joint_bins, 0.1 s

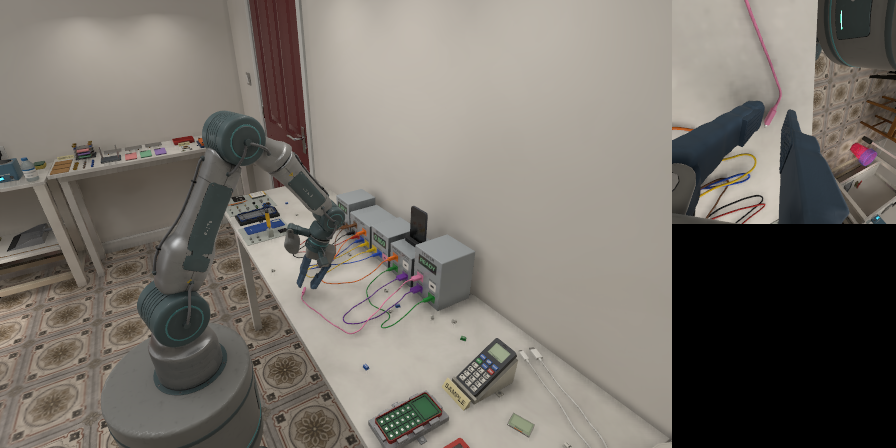R joints -13 27 117 16 56 -63, 404 146 53, -35 16 -92, -83 40 39, 26. Torso joints 113. Base. Camera 43 -778 776, 41 78 -47, 87 -49 -5

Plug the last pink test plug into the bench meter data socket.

129 129 127 130 128 131 74 128 128 128 128
